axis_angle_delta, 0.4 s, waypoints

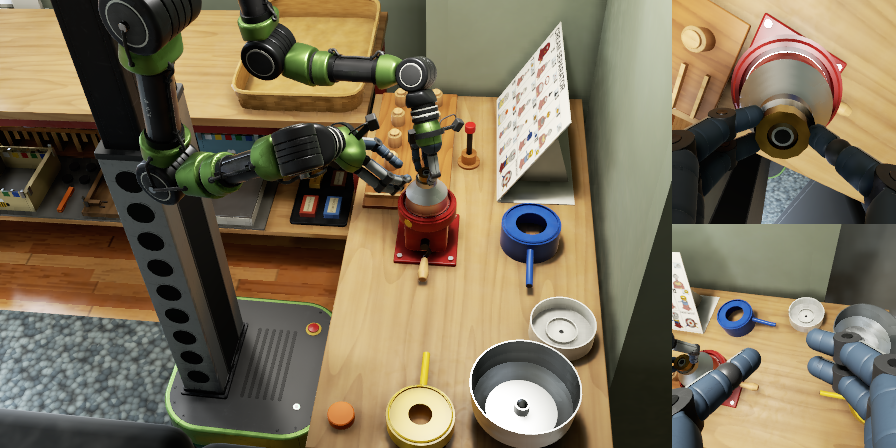R 472 -189 1212, 74 20 -64, 26 -96 0, 34, tips 0 -26 145, 12 25 147, -12 25 147. L 502 82 966, -1 3 -100, 41 -91 -3, 32, tips 0 25 145, 12 -23 146, -12 -24 146. Base. Camera 614 -1252 2190, -17 68 -72, 98 16 -9

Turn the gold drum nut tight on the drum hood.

right position: 0.0 0.0 0.0; rotation: -0.99 -0.16 0.06 0.1; gripper: 3.4; thumb: 0.0 0.0 0.0; index: 0.0 0.0 0.0; middle: 0.0 0.0 0.0
left position: -0.1 0.0 0.0; rotation: -0.01 0.00 -1.00 59.4; gripper: 1.7; thumb: 0.0 -0.7 -0.1; index: 0.0 0.5 -0.1; middle: 0.0 0.6 -0.2
base: 0.0 0.0 0.0
